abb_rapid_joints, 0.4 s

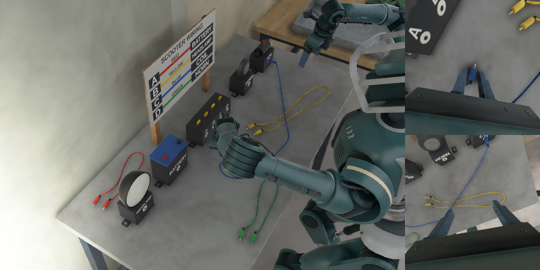R joints 141 70 -111 121 -73 98 -120, 371 -308 219, 21 -4 -98, -19 -98 0, 88. L joints 119 26 -136 101 -59 39 160, 480 90 15, 10 -29 -95, -95 -32 0, 25. Torso joints 324. Base. Camera 54 941 1133, 36 -58 -73, -85 -52 0
T_ROB_R: MoveAbsJ [140.5,70.0,-111.2,121.2,-73.1,98.3,-119.7], vmax, fine, tool0;
T_ROB_R: g_MoveTo 88.3;
T_ROB_L: MoveAbsJ [118.5,26.3,-135.8,100.8,-59.2,39.1,160.3], vmax, fine, tool0;
T_ROB_L: g_MoveTo 25.3;
Set_torso [324.1];
Set_base [0.0,0.0,0.0];

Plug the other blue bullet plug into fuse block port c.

T_ROB_L: g_MoveTo 0.3;
Set_base [0.1,0.0,0.0];
